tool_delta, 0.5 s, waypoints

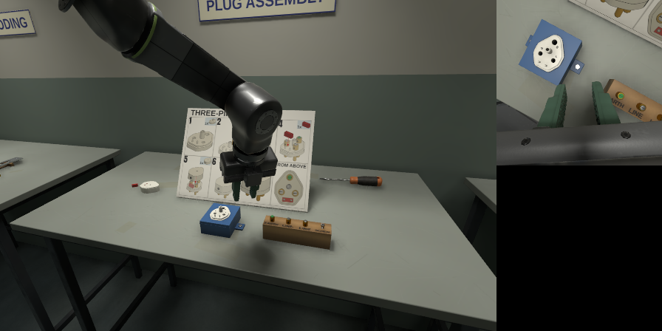R -16 293 524, -11 92 37, 96 0 30, 30. Base. Camera 417, -1 39 92, 100 3 0

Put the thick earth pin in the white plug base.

R462562485489514523500 B500501500
